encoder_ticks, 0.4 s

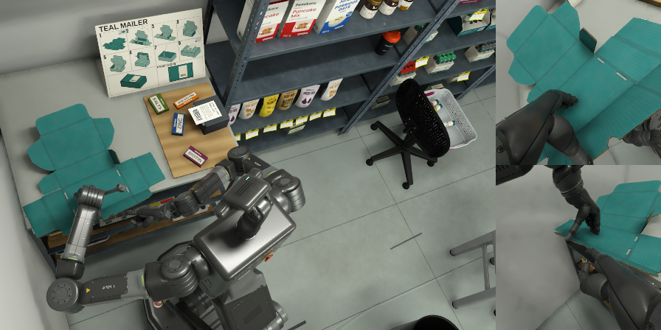R joints 48 12 -86 119 18 -63 103, 261 190 884, -28 64 -71, 95 30 -10, 0, tips 25 84 87, 27 140 100, 5 40 64, -10 38 58, -21 37 54. L joints 58 59 -61 113 63 -79 35, 424 260 894, -29 8 -95, -93 23 30, 96, tips 13 31 113, 21 -106 124, 4 -106 125, -13 -107 122, -28 -104 102. Torso joints 305. Base. Camera -145 512 2620, 20 -42 -88, -62 -75 22
2595,2186,1072,3400,2251,1328,3225,0,25,84,87,27,140,100,5,40,64,-10,38,58,-21,37,54,2703,2724,1352,3332,2761,1149,2446,96,13,31,113,21,-106,124,4,-106,125,-13,-107,122,-28,-104,102,305,0,0,2048

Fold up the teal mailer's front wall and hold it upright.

2656,2186,1098,3364,2329,1356,3197,0,25,84,87,31,152,85,5,40,64,-10,37,58,-20,37,54,2699,2715,1342,3313,2773,1140,2435,96,13,31,113,21,-105,124,5,-114,125,-13,-107,122,-28,-104,102,305,0,0,2048
